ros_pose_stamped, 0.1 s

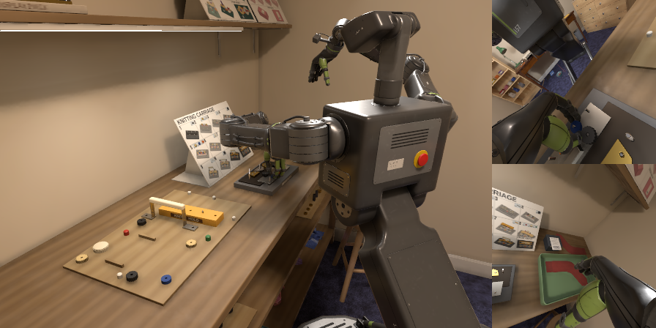R 562 -178 385, 0 0 -100, 100 0 0, 96, tips 15 -12 123, 21 106 124, 4 106 125, -13 107 122, -28 104 102. L 463 83 49, 0 0 -100, 96 29 0, 19, tips 14 -29 124, 24 -61 125, 6 -65 125, -10 -42 57, -22 -41 52. Base. Camera -605 660 574, 85 -37 -37, -40 -92 -1
right_pose: {position: {x: 0.5624, y: -0.1783, z: 0.3848}, orientation: {x: -0.707, y: -0.707, z: 0.000, w: 0.001}}
right_gripper: {position: 0.0960}
right_thumb: {thumb_x: 0.0150, thumb_y: -0.0120, thumb_z: 0.1231}
right_index: {index_x: 0.0211, index_y: 0.1056, index_z: 0.1242}
right_middle: {middle_x: 0.0040, middle_y: 0.1063, middle_z: 0.1253}
right_ring: {ring_x: -0.0125, ring_y: 0.1067, ring_z: 0.1216}
right_little: {little_x: -0.0281, little_y: 0.1044, little_z: 0.1022}
left_pose: {position: {x: 0.4629, y: 0.0832, z: 0.0492}, orientation: {x: 0.598, y: 0.802, z: 0.000, w: 0.001}}
left_gripper: {position: 0.0194}
left_thumb: {thumb_x: 0.0141, thumb_y: -0.0290, thumb_z: 0.1237}
left_index: {index_x: 0.0239, index_y: -0.0614, index_z: 0.1249}
left_middle: {middle_x: 0.0063, middle_y: -0.0654, middle_z: 0.1253}
left_ring: {ring_x: -0.0101, ring_y: -0.0422, ring_z: 0.0567}
left_little: {little_x: -0.0218, little_y: -0.0412, little_z: 0.0518}
base: {forward: 0.0000, left: 0.0000, turn_left: 0.000}

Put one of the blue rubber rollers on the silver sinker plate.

right_pose: {position: {x: 0.5626, y: -0.1780, z: 0.3848}, orientation: {x: -0.707, y: -0.707, z: 0.001, w: 0.001}}
right_thumb: {thumb_x: 0.0149, thumb_y: -0.0120, thumb_z: 0.1231}
left_pose: {position: {x: 0.4627, y: 0.0839, z: 0.0475}, orientation: {x: 0.598, y: 0.802, z: 0.000, w: 0.001}}
left_gripper: {position: 0.0260}
left_thumb: {thumb_x: 0.0146, thumb_y: -0.0257, thumb_z: 0.1240}
left_index: {index_x: 0.0240, index_y: -0.0652, index_z: 0.1252}
left_middle: {middle_x: 0.0063, middle_y: -0.0677, middle_z: 0.1253}
left_ring: {ring_x: -0.0106, ring_y: -0.0417, ring_z: 0.0572}
left_little: {little_x: -0.0211, little_y: -0.0404, little_z: 0.0525}
base: {forward: 0.0000, left: 0.0001, turn_left: 0.000}
